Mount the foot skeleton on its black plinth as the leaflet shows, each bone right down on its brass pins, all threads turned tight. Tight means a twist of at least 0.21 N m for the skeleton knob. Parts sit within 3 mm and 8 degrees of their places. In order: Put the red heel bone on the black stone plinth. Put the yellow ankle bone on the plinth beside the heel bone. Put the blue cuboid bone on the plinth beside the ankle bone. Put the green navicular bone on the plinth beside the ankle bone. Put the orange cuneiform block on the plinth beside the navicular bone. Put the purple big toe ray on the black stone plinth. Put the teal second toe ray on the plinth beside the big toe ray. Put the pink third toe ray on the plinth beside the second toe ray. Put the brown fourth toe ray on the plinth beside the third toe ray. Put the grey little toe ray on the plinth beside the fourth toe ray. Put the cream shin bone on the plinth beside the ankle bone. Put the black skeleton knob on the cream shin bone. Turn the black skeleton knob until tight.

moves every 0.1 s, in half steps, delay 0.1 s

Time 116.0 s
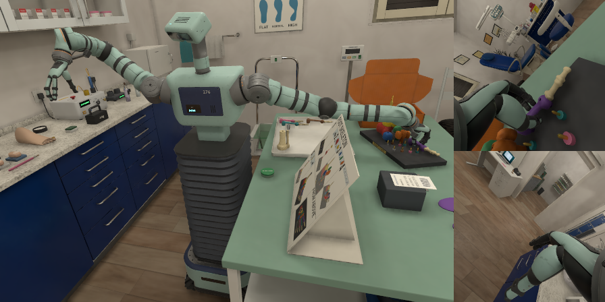C526 R350548497500600500472500404081t513490603i518589604m503590605e356522591 L697636519516596521403519485019t513477604i518445605m504445605e599593535

L493464494i499499500
L492454492t500502500i499498500m500498500
L492436492i500497500
L492420492i500498500m500498500
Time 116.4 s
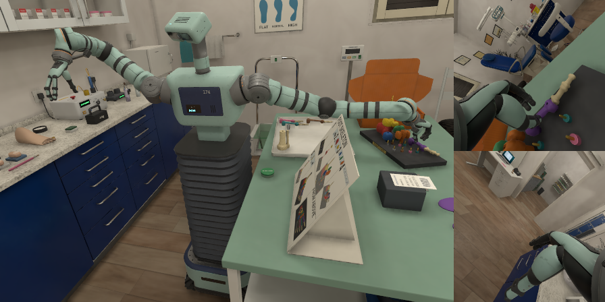C526 R350548497500600500472500404081t513490603i518589604m503590605e356522591 L696627518516597521403519485021t513477604i518444605m504444605e599593537

L493408494
L497400497
L498398500
L500398502
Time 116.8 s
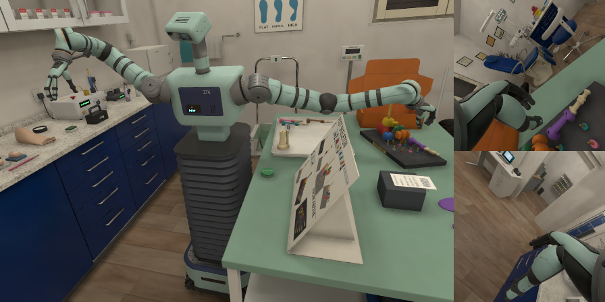C526 R350548497500600500472500404081t513490603i518589604m503590605e356522591 L695610516516597520403519485023t513479604i518443605m504443605e601588537

L500398502
L499398504
L501404504500500500500
L501414504
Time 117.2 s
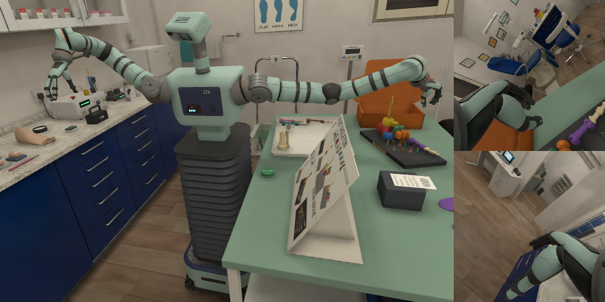C526 R350548497500600500472500404081t513490603i518589604m503590605e356522591 L695588517516597520403519485024t513479604i518443605m504442605e603576534

L501426504
L500442502
L500466502
hold
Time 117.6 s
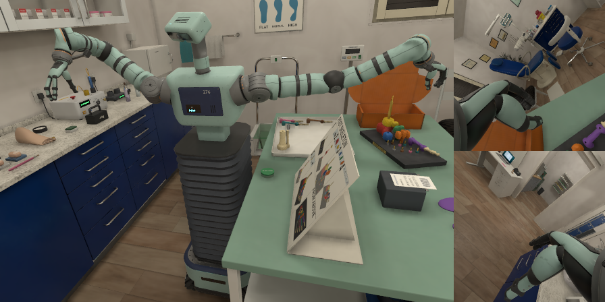C526 R350548497500600500472500404081t513490603i518589604m503590605e356522591 L696571517516597520403519485024t513479604i518443605m504442605e603563530

L500494502
hold
hold
hold
B502497508
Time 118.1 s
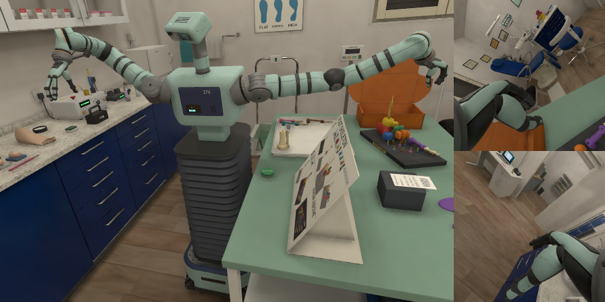C526 R350548497500600500472500404081t513490603i518589604m503590605e356522591 L696571517516597520403519485024t513479604i518443605m504442605e603562530

B506493522
B510488537
B513483551
B515480561
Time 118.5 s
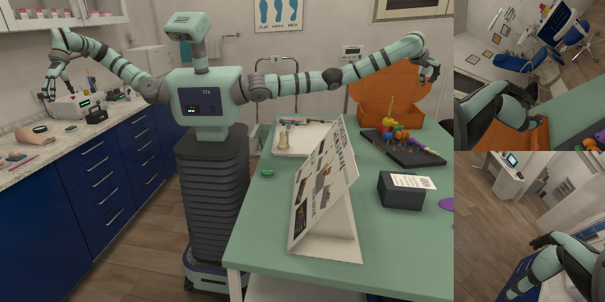C526 R352548485500600500480500402081t513490603i518589604m503590605e348523576 L695571535514597522405519477024t513479604i518443605m504442605e600563542

B517478566
B518478566
B516480562
B514482554
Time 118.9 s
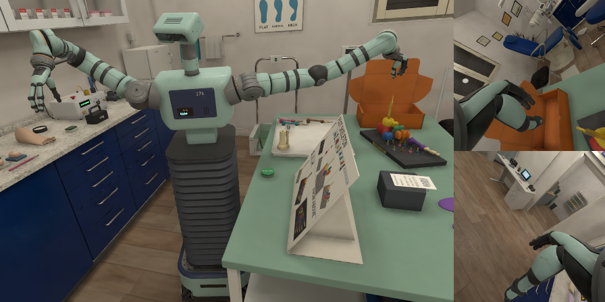C526 R356549461500600500497500400081t513490603i518589604m503590605e339522553 L686570569510597524410519460024t513479604i518443605m504442605e593562558

B511486542
B507491526
L503500505 B502496510
hold
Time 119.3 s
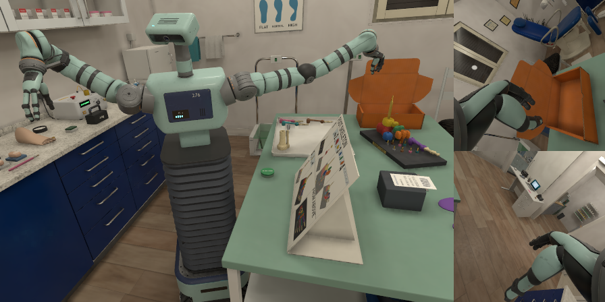C526 R363549442500600500511500401081t513490603i518589604m503590605e333522532 L675570594507597525416519449024t513479604i518443605m504442605e585562571

hold
hold
hold
hold
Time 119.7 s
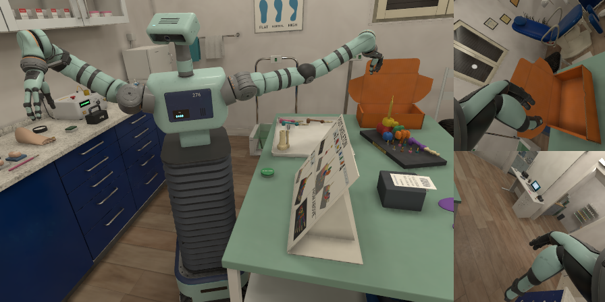C526 R364548443500600500510500401081t513490603i518589604m503590605e333522532 L676571595507597525416519449024t513479604i518443605m504442605e585562571

hold
hold
hold
L488494491503498495500
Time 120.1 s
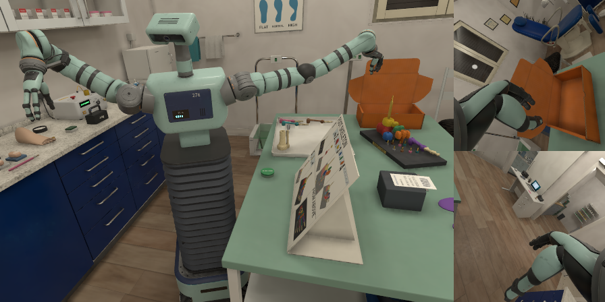C526 R363549443500600500510500401081t513490603i518589604m503590605e333522532 L676571594507597525416519449024t513479604i518443605m504442605e585562571

L472492479509496488500
L453500471512494482500
L436510467515492481500
L422522474518490477500
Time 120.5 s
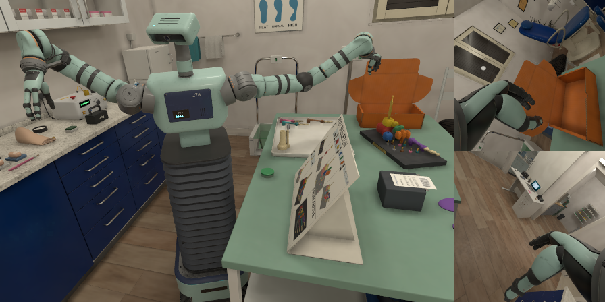C526 R364548443500600500510500401081t513490603i518589604m503590605e333522532 L671571590515594531420530448024t513479604i518442605m504442605e584576574

L412532482518488473500
L404540496516486473500e438604531
L405544513514486475500e426592538
L407548530514486476500e419578541
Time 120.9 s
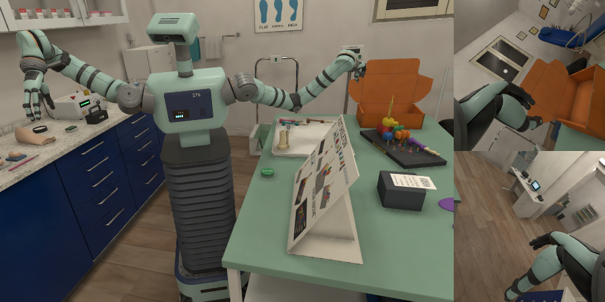C526 R364549443500600500510500401081t513490603i518589604m503590605e333522532 L653577586530584545432552448024t513479604i518442605m504442605e573600580

L413550539509484479500e415564540
L417550547506484483500
L420548551503484486500
L426548555498484491500
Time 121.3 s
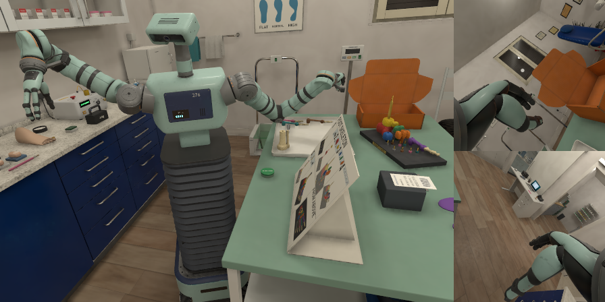C526 R363548443500600500510500401081t513490603i518589604m503590605e333522532 L632589596539574555450567446024t513479604i518442605m504442605e549618591

L427548557495484495500e415530522
L427550557492484498500e418524516
L427550557489482502500e423524505
L428552555487480505500e431524496
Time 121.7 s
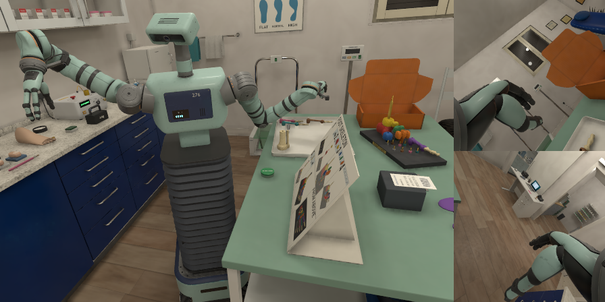C526 R363549443500600500510500401081t513490603i518589604m503590605e333522532 L617599606537574556458567439024t513479604i518442605m504442605e535622594

L429552551483480511500e439522490
L428554545480480514500
L428556537480480516500
L431554525479480518500
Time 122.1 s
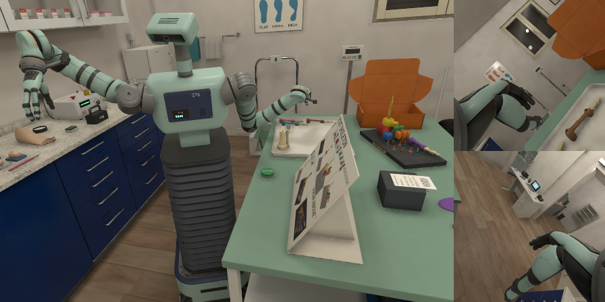C526 R363548443500600500510500401081t513490603i518589604m503590605e333522532 L601611617524583551464556425024t513479604i518442605m504442605e520627592

L439548515481482518500
L454542506486486517500
L466536498489488514500
L478528497491490510500
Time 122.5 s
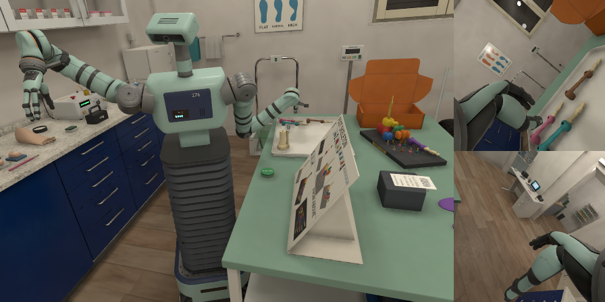C526 R363549443500600500510500401081t513490603i518589604m503590605e333522532 L587623621508591541468541415024t513479604i518442605m504442605e513632585

L490520500496494507500e506514475
L498508500499496504500e508510483
L500500500500498502500e505502495
hold
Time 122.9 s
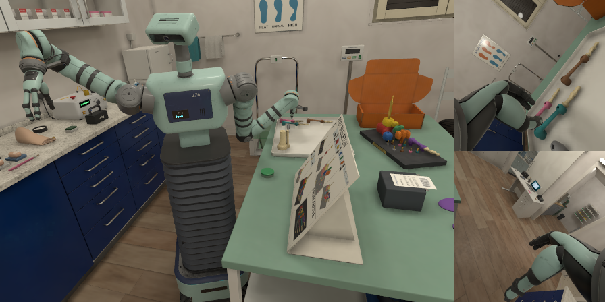C526 R363549443500600500510500401081t513490603i518589604m503590605e334523532 L583627620501593537471536411024t513479604i518442605m504442605e513635580

hold
hold
hold
L502500500
L504500501
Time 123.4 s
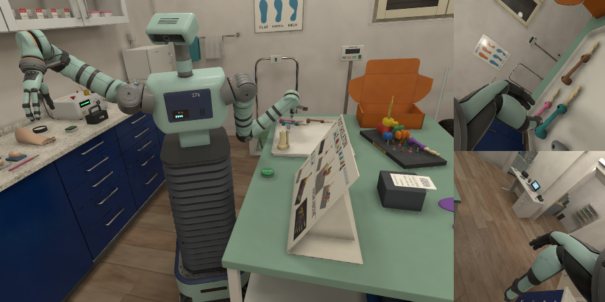C526 R363549443500600500510500401081t513490603i518589604m503590605e333522532 L583627620501593537471536411024t513479604i518442605m504442605e514635580

hold
hold
hold
L501510506e495504493
L500524510e489508485
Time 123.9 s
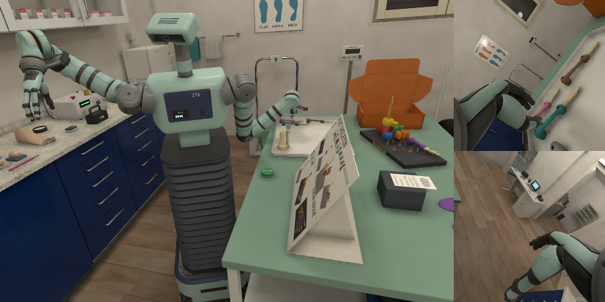C526 R363549443500600500510500401081t513490603i518589604m503590605e333522532 L584628621501593537471536411024t513479604i518442605m504442605e513635580

L499534514e486508482
L498536516e485506484
L498536516500498500500e488506483
L501530515e492506482
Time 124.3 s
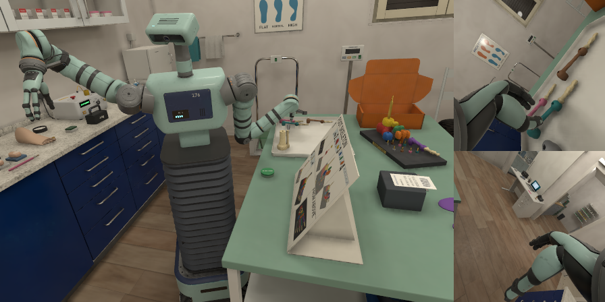C526 R363549443500600500510500401081t513490603i518589604m503590605e334523532 L583635624500593537471535411024t513479604i518442605m504442605e511636577

L502524511e495506485
L501520506e494504488
L501512504e498504489
L501506504e500504490
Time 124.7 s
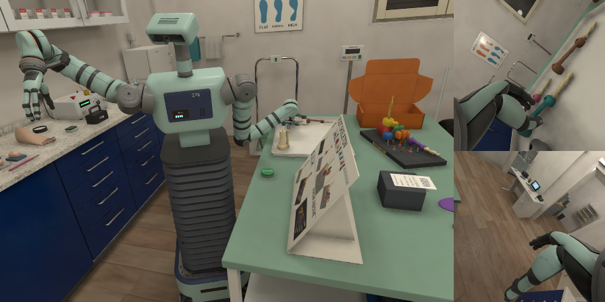C526 R363549443500600500510500401081t513490603i518589604m503590605e333522532 L583641626500593537471535411024t513479604i518442605m504442605e510637574

Le501504494
hold
hold
hold
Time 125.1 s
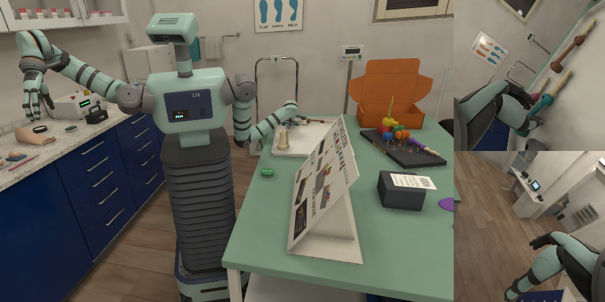C526 R363549443500600500510500401081t513490603i518589604m503590605e334523532 L583642626500593537471536411024t513479604i518442605m504442605e510638572

Lt500494500i500505500m500505500
hold
Li500506500m500505500
Lt500495500i500506500m500505500
Lt500496500i500506500m500505500
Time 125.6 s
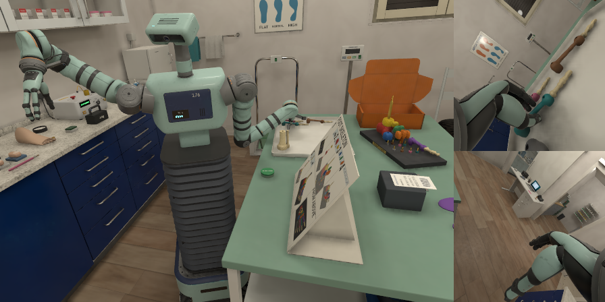C526 R363549443500600500510500401081t513490603i518589604m503590605e334523532 L583642626500593537471536411014t513474605i518447605m504447605e510638572

Lt500496500i500506500m500505500
Lt500500499i500501500m500505500
Lt500496498i500503498m500501499
Lt501491497i500506497m500501498
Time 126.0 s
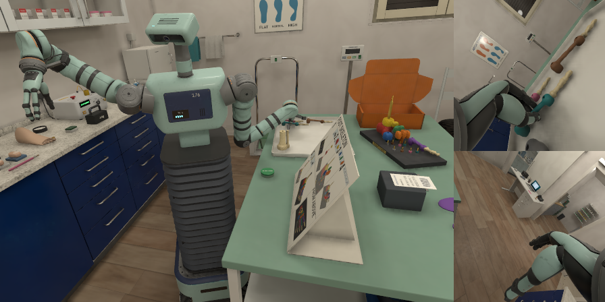C526 R363549443500600500510500401081t513490603i518589604m503590605e334523532 L583642626500593537471536411008t513472605i518452606m504452606e510638572

Lt501487496i499508497m500502498
L500492500i499507498
L500480500e510502492
L502464500e526506483
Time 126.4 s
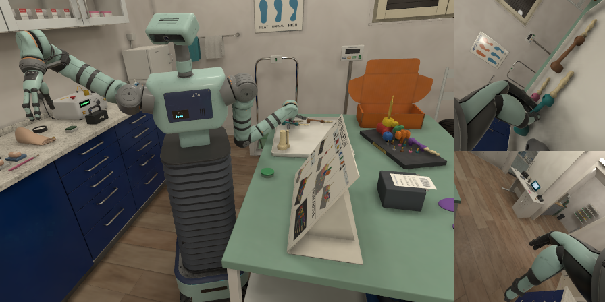C526 R363549443500600500510500401081t513490603i518589604m503590605e334523532 L583641626500593537471536411006t513470604i517452605m503451605e510638572

L502448500e543508475
L500442500e549506476
L500444500
L502454500500500500500
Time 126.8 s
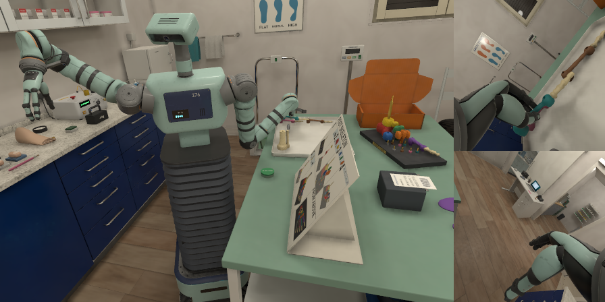C526 R363549443500600500510500401081t513490603i518589604m503590605e333522532 L583630626500593537471535411006t513470604i517452606m503451605e520639568

L502468500
L500482500
L502490500
hold
